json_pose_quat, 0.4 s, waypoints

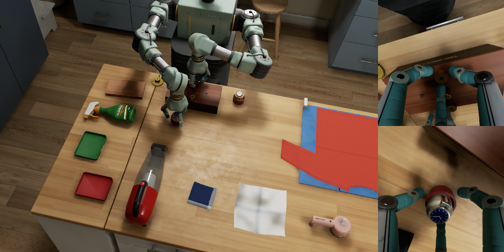R 600 -16 34, 0 0 -100, -1 100 0, 67, tips 0 -42 147, 36 20 147, -36 21 147. L 404 31 81, 0 0 -100, -26 97 0, 33, tips 0 25 146, 22 -12 146, -21 -12 147. Base. Camera 1658 226 1439, -59 -10 -80, -22 98 3
{"right": {"position": [0.600, -0.016, 0.034], "rotation": [0.000, 0.003, -1.000, -0.002], "gripper": 0.067, "thumb": [0.000, -0.042, 0.147], "index": [0.036, 0.020, 0.147], "middle": [-0.036, 0.021, 0.147]}, "left": {"position": [0.404, 0.031, 0.081], "rotation": [0.001, -0.131, 0.991, -0.001], "gripper": 0.033, "thumb": [0.000, 0.025, 0.146], "index": [0.022, -0.012, 0.146], "middle": [-0.021, -0.012, 0.147]}, "base": [0.000, 0.000, 0.000]}

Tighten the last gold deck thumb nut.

{"right": {"gripper": 0.068, "thumb": [0.000, -0.042, 0.146], "index": [0.037, 0.021, 0.147]}, "left": {"position": [0.404, 0.030, 0.081], "rotation": [0.000, -0.114, 0.993, -0.001], "gripper": 0.025, "thumb": [0.000, 0.020, 0.146], "index": [0.019, -0.011, 0.146], "middle": [-0.017, -0.010, 0.147]}}
